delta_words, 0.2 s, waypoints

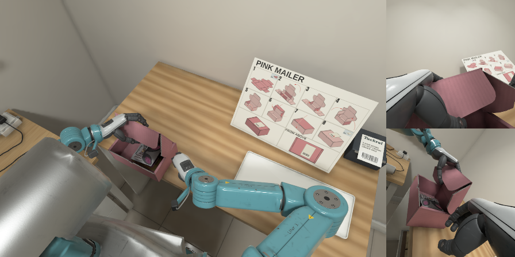R -89 768 333, -17 96 21, -38 -26 89, 29, tips 15 25 124, 21 68 125, 4 69 125. L -230 717 463, 70 71 4, -46 49 -74, 48, tips 15 -12 124, 21 -77 126, 4 -75 125. Base. Camera 873, -5 83 55, 100 6 0

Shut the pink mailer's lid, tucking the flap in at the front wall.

R left 4 down 3 near 10 tipaway 1 ccw 14 tipright 11 close 1t500500500i500499500m500500500 L right 1 down 2 away 1 tipright 1 close 15t502496500i500501500m500500500 B500501500
